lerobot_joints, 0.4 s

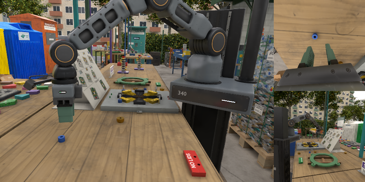R joints 31 58 70 0 51 15, 553 -291 79, 1 0 -100, -71 -71 0, 37. Torso joints 589. Base. Camera 884 152 302, -83 -49 -26, -52 86 3
{"j1.pos": 30.5, "j2.pos": 58.1, "j3.pos": 70.2, "j4.pos": 0.0, "j5.pos": 51.2, "j6.pos": 14.6, "grip.pos": 39, "t1.pos": 589.1, "forward.pos": 0.0, "left.pos": 0.0, "turn_left.pos": 0.0}

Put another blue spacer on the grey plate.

{"j1.pos": 29.2, "j2.pos": 64.8, "j3.pos": 63.6, "j4.pos": 0.1, "j5.pos": 51.1, "j6.pos": 15.0, "grip.pos": 39, "t1.pos": 589.2, "forward.pos": 0.0, "left.pos": 0.0, "turn_left.pos": 0.0}
